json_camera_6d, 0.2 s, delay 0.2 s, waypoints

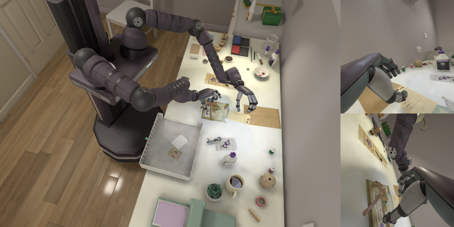R 265 -62 1340, 62 56 54, 67 -74 -1, 67, tips 15 -15 139, 15 99 141, 6 35 80, -9 32 70, -22 31 62. L 440 -21 1306, -4 100 7, -60 -8 80, 50, tips 15 -9 140, 21 -75 141, 4 -75 141, -12 -75 136, -28 -77 121. Camera 1131, 0 -55 -83
{"right": {"position": [0.265, -0.062, 1.340], "rotation": [-0.394, -0.372, 0.840, 0.674, -0.739, -0.011], "gripper": 0.067, "thumb": [0.015, -0.015, 0.139], "index": [0.015, 0.099, 0.141], "middle": [0.006, 0.035, 0.080], "ring": [-0.009, 0.032, 0.070], "little": [-0.022, 0.031, 0.062]}, "left": {"position": [0.440, -0.021, 1.306], "rotation": [-0.800, 0.003, -0.600, -0.598, -0.079, 0.797], "gripper": 0.050, "thumb": [0.015, -0.009, 0.140], "index": [0.021, -0.075, 0.141], "middle": [0.004, -0.075, 0.141], "ring": [-0.012, -0.075, 0.136], "little": [-0.028, -0.077, 0.121]}}

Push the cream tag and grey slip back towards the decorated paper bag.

{"right": {"position": [0.256, -0.059, 1.341], "rotation": [-0.508, -0.213, 0.835, 0.569, -0.810, 0.140], "gripper": 0.067, "thumb": [0.015, -0.015, 0.139], "index": [0.015, 0.098, 0.141], "middle": [0.006, 0.035, 0.080], "ring": [-0.009, 0.032, 0.070], "little": [-0.022, 0.031, 0.062]}, "left": {"position": [0.437, 0.000, 1.304], "rotation": [-0.806, 0.003, -0.592, -0.590, -0.077, 0.803], "gripper": 0.050, "thumb": [0.015, -0.010, 0.139], "index": [0.021, -0.074, 0.141], "middle": [0.004, -0.075, 0.140], "ring": [-0.012, -0.075, 0.136], "little": [-0.028, -0.078, 0.121]}}
